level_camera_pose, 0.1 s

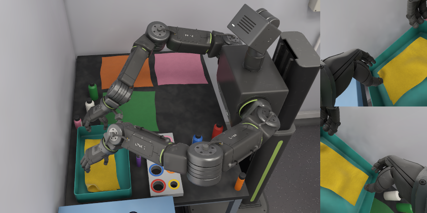R -217 983 797, -1 100 0, -99 -1 -12, 45, tips 13 11 105, 18 68 105, 3 69 105, -11 68 102, -23 70 92. L -198 984 638, 0 100 0, 99 0 12, 45, tips 13 -10 105, 18 -68 105, 3 -69 106, -10 -68 103, -23 -69 92. Base. Camera 1107, 2 73 68, 100 -3 0
R446746449499600500401499488045t500500500i500500500m500500500r500500500l500500500 L451746409500600500599500512045t500500500i500500500m500500500r500500500l500500500 B500500500

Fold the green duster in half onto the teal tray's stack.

R448745455500600500401500488050t500497500i500502500m500502500r500503500l500502500 L453746415500600500599500512050t500503500i500498500m500498500r500497500l500497500
